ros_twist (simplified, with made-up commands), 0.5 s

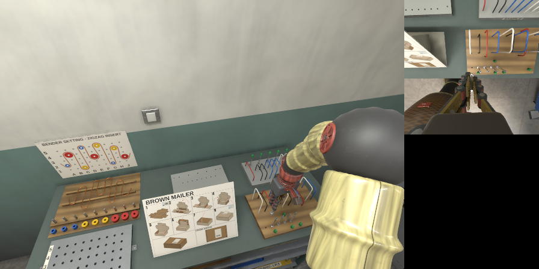R 387 -251 1102, 0 0 -100, 0 -100 0, 4. Base. Camera 56 167 1898, 72 -19 -67, -25 -97 0

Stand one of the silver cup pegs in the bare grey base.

twist: {linear: {x: 0.208, y: 0.066, z: 0.009}, angular: {x: 0.00, y: 0.00, z: 0.00}}
gripper: {position: 0.000}
cmd_vel: {linear: {x: 0.000, y: 0.000}, angular: {z: 0.000}}
